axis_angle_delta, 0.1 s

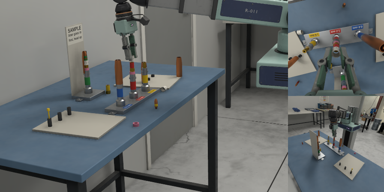R 608 266 1023, -14 2 -99, 16 99 0, 19. Camera -205 1782 1388, 43 -85 -29, -90 -44 -5

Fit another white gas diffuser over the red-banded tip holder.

position: 0.0 0.0 -0.7; gripper: 1.0
